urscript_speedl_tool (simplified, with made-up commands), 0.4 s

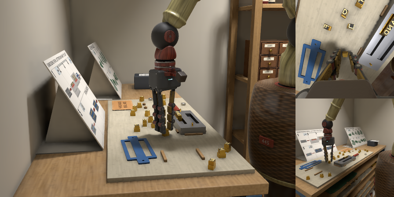R 53 309 971, 1 100 0, 82 -1 58, 26. Base. Camera 1197, 0 22 97, 100 1 0

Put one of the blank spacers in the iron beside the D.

speedl(in_tool([-0.001, 0.003, -0.002, 0.00, 0.00, 0.00]), a=5)
rq_move(234)
set_base([0.000, 0.000, 0.000])
